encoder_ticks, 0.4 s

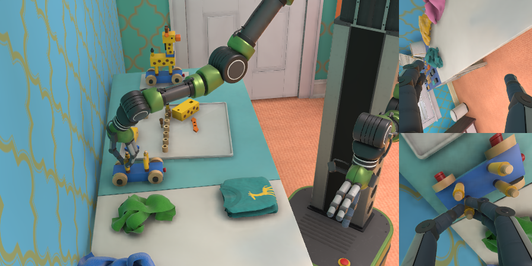R joints 21 38 51 -32 -66 -120, 665 -502 83, 1 3 -100, -28 96 2, 3, tips 0 -9 145, 12 8 145, -12 14 145. L joints 0 6 112 0 -109 0, 599 222 178, 75 0 -66, -66 0 -75, 126, tips 0 75 145, 12 -74 147, -12 -74 147. Torso joints 622. Base. Camera 1478 479 1029, -65 -52 -56, -61 79 -4
2291,2478,2633,1683,1297,682,3,0,-9,145,12,8,145,-12,14,145,2049,2115,3318,2048,808,2046,126,0,75,145,12,-74,147,-12,-74,147,622,0,0,2048

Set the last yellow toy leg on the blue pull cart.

2290,2454,2663,1677,1308,692,0,0,5,138,12,2,142,-12,-1,140,2049,2116,3317,2048,807,2046,126,0,75,145,12,-74,147,-12,-74,147,622,0,0,2048
